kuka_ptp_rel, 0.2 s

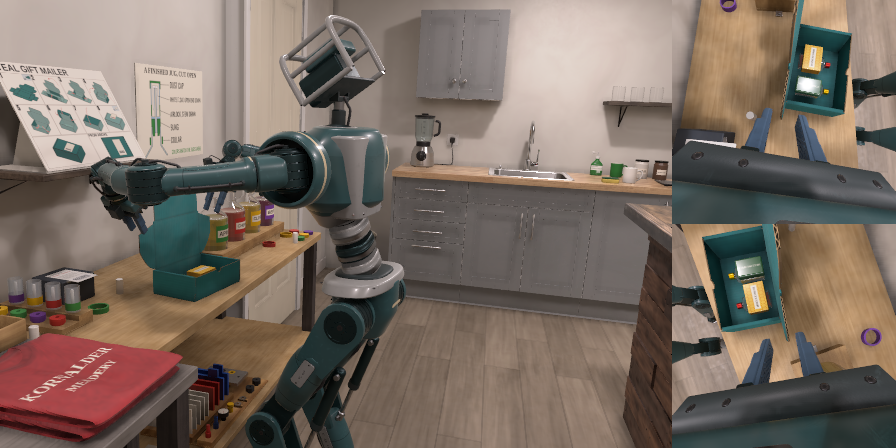R joints 74 41 -67 82 93 -81 -55, 553 -165 219, 9 42 -90, 99 2 11, 32. L joints 82 48 -85 80 114 -67 -66, 552 181 214, 8 -58 -81, -100 0 -10, 32. Torso joints 403. Base. Camera -599 1403 574, 40 -89 -20, -91 -41 4

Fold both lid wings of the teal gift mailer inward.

R: PTP_REL {A1 -2.06, A2 -1.48, A3 -0.79, A4 -0.16, A5 -1.83, A6 2.45, A7 0.50}
R: GRIP(22.4)
L: PTP_REL {A1 -2.29, A2 -1.68, A3 -0.49, A4 0.27, A5 -1.69, A6 2.95, A7 0.76}
L: GRIP(22.1)
